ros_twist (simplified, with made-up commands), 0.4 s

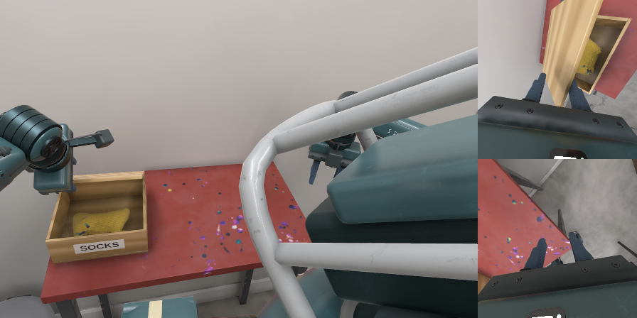R 492 -179 130, 1 1 -100, -40 -92 -1, 45. L 455 394 202, 58 4 -81, -81 -6 -58, 44. Base. Camera -80 198 631, 79 -21 -58, -18 -98 11

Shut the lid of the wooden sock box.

right_twist: {linear: {x: 0.000, y: 0.000, z: 0.000}, angular: {x: 0.00, y: 0.00, z: 0.00}}
right_gripper: {position: 0.045}
left_twist: {linear: {x: -0.090, y: -0.006, z: -0.149}, angular: {x: 0.01, y: -0.16, z: 0.01}}
left_gripper: {position: 0.044}
cmd_vel: {linear: {x: 0.000, y: 0.000}, angular: {z: 0.000}}
